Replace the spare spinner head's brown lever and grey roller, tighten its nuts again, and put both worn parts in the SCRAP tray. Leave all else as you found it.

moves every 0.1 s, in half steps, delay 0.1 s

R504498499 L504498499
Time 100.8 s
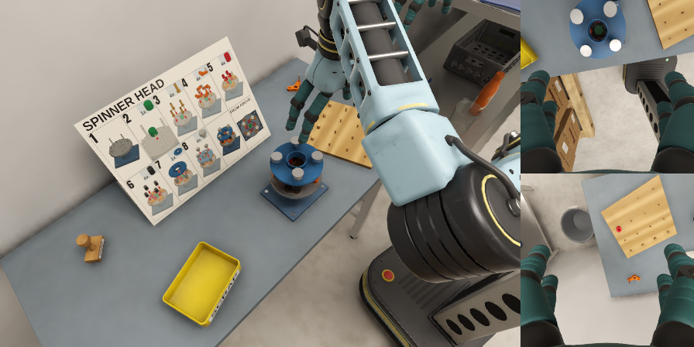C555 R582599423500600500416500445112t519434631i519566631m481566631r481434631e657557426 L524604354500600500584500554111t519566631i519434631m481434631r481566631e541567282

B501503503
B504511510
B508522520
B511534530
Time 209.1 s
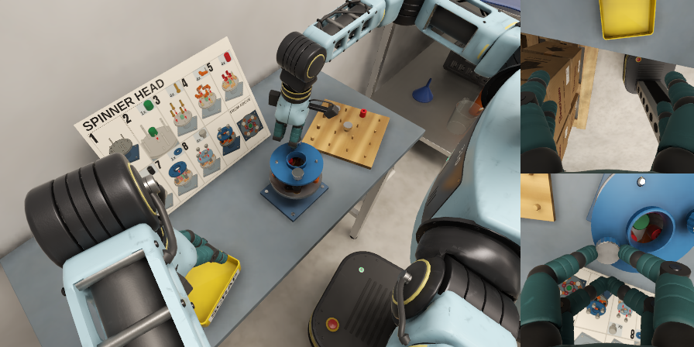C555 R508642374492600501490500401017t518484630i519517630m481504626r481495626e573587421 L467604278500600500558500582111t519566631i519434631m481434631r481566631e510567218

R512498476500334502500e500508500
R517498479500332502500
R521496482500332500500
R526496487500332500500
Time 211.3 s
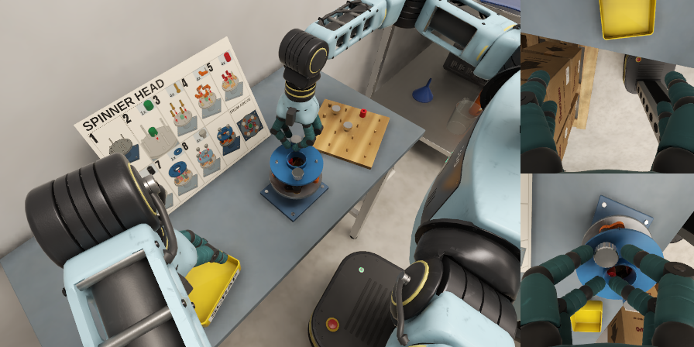C555 R511641371495600494580500440027t518478631i519521631m481511627r481489627e575588422 L467604278500600500558500582111t519566631i519434631m481434631r481566631e510567218

R496500513500666500500t500499500m500509503r500492503e500484498
R500500514500668500500r500494502e497486496
R502498514500668502500m500504501e495488495
R505498515500668500500r500497501e495488495
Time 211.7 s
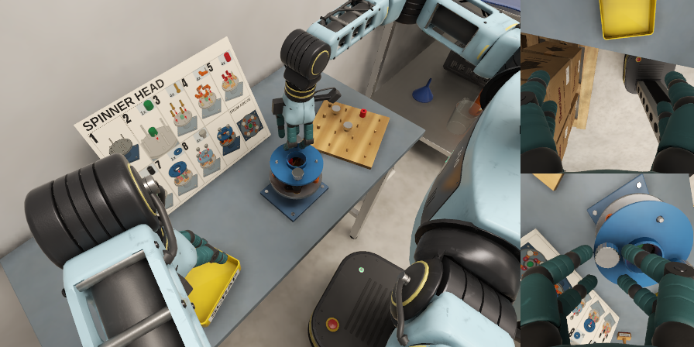C555 R510641373492600500503500400028t518478631i519522631m481520630r481480630e574586421 L467604278500600500558500582111t519566631i519434631m481434631r481566631e510567218

R508498513500666500500e492486491
R510498512500666500500e492486491
R514500510500666500500e492488491
R516500507500668500500e492488491
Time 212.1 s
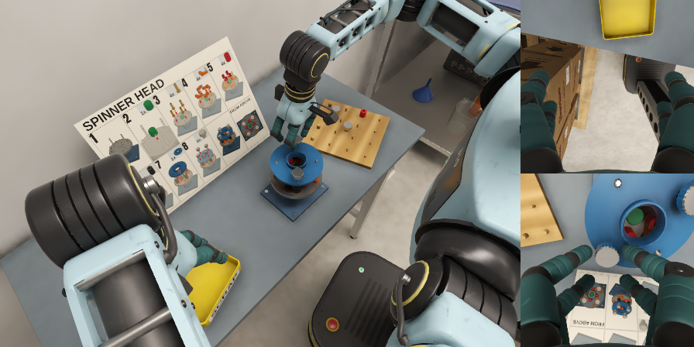C555 R511641375495600506424501435029t518477631i519522631m481522630r481478631e573583420 L467604278500600500558500582111t519566631i519434631m481434631r481566631e510567218

R517500503500668502500
R516498501500668500500
R516498497500666500500
R515498495500666500500e495492495
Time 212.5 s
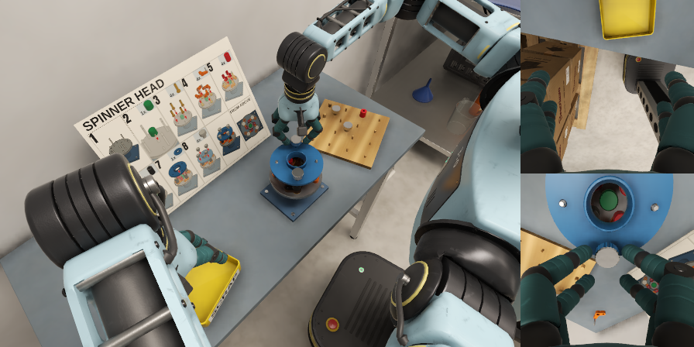C555 R513641376502600508402500519029t518477631i519522631m481522630r481478631e572582419 L467604278500600500558500582111t519566631i519434631m481434631r481566631e510567218

R515500493500666500500e497490496
R517502491500668500500e502490500
R518502489500668500500e507490503
R518504485500668500500e509490505
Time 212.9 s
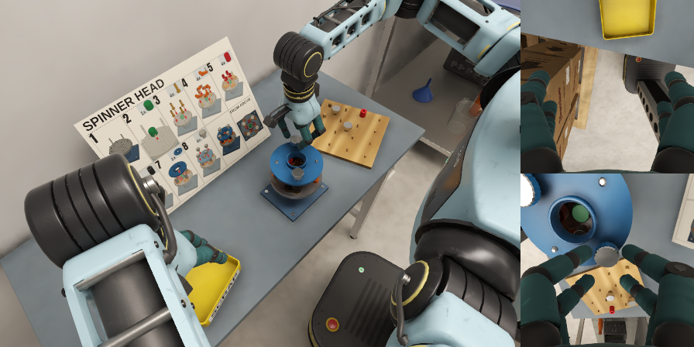C555 R515641375507600504444500583029t518477631i519522631m481522630r481478631e572581419 L467604278500600500558500582111t519566631i519434631m481434631r481566631e510567218

R515502483500658500500
R509502484500618500500
hold
hold
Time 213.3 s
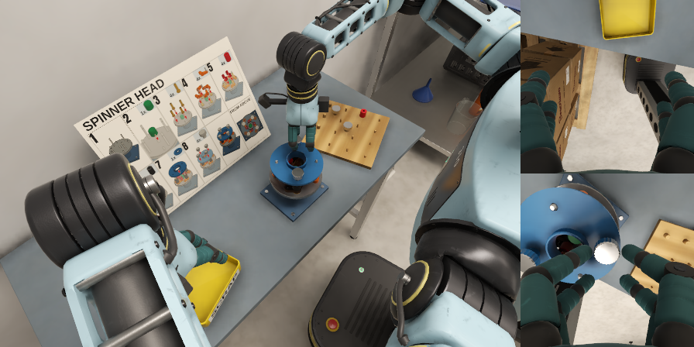C555 R517641372508600497529500596029t518477631i519522631m481522630r481478631e574580420 L467604278500600500558500582111t519566631i519434631m481434631r481566631e510567218

hold
R502500502500502500500
hold
Rt500504500i500496500m500497500r500505500
hold
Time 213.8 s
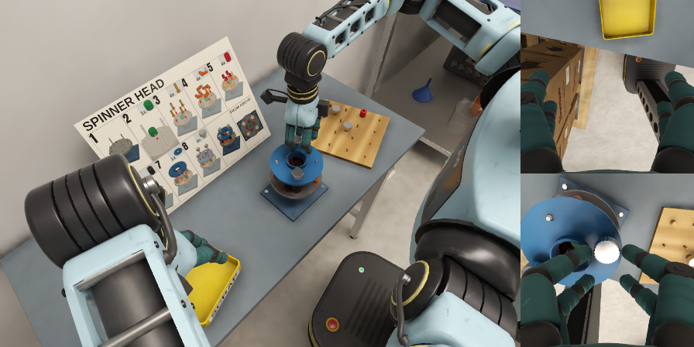C555 R517642372508600497536500593029t518478631i519522631m481522630r481478631e574580420 L467604278500600500558500582111t519566631i519434631m481434631r481566631e510567218

R502498500500498500500t500504501m500497501r500505500
R502498502500496500500t500499500i500496500m500497500r500505500
R502500502500488500500i500496500m500496500
R506500509500448500500t500504499i500496499m500496499r500505499
